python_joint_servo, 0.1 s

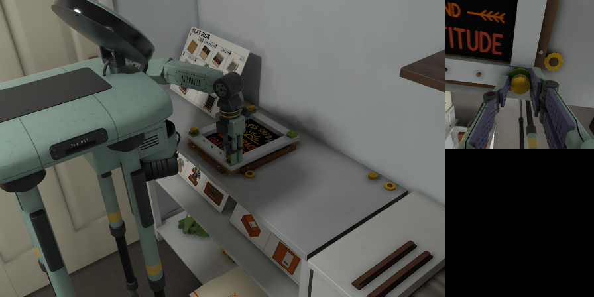R joints -73 110 59 141 54 92 -82, 477 -30 66, 0 -1 -100, 13 -99 1, 31. Torso joints 570. Base. Camera -187 -972 848, 46 70 -55, 81 -58 -5
arm.servo_j([-1.273, 1.918, 1.035, 2.461, 0.940, 1.603, -1.428])
arm.gripper.move(0.031)
torso.move(0.570)
base.move(0.000, 0.000, 0.000)

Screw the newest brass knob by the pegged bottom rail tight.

arm.servo_j([-1.285, 1.936, 1.035, 2.461, 0.932, 1.587, -1.731])
